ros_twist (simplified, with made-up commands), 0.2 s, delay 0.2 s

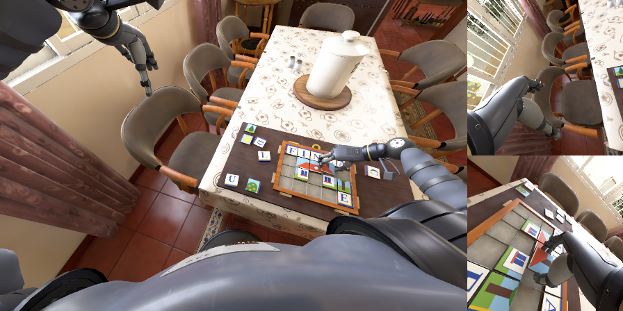R 358 -472 61, 6 9 -99, 52 85 11, 51, tips 15 13 124, 24 78 126, 6 79 125, -10 42 56, -22 42 50. L 539 130 421, 0 0 -100, -100 0 0, 96, tips 15 12 123, 21 -106 124, 4 -106 125, -13 -107 122, -28 -104 102. Base. Camera 118 -13 653, 53 -10 -84, -18 -98 0

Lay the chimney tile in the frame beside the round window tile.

right_twist: {linear: {x: -0.004, y: -0.009, z: -0.013}, angular: {x: -0.01, y: -0.01, z: 0.03}}
right_gripper: {position: 0.036}
right_thumb: {thumb_x: 0.000, thumb_y: 0.000, thumb_z: 0.000}
right_index: {index_x: 0.000, index_y: 0.000, index_z: 0.000}
right_middle: {middle_x: 0.000, middle_y: 0.000, middle_z: 0.000}
right_ring: {ring_x: 0.000, ring_y: 0.000, ring_z: 0.000}
right_little: {little_x: 0.000, little_y: 0.000, little_z: 0.000}
left_twist: {linear: {x: 0.000, y: 0.000, z: 0.000}, angular: {x: 0.00, y: 0.00, z: 0.00}}
left_gripper: {position: 0.096}
left_thumb: {thumb_x: 0.000, thumb_y: 0.000, thumb_z: 0.000}
left_index: {index_x: 0.000, index_y: 0.000, index_z: 0.000}
left_middle: {middle_x: 0.000, middle_y: 0.000, middle_z: 0.000}
left_ring: {ring_x: 0.000, ring_y: 0.000, ring_z: 0.000}
left_little: {little_x: 0.000, little_y: 0.000, little_z: 0.000}
cmd_vel: {linear: {x: 0.000, y: 0.000}, angular: {z: 0.00}}
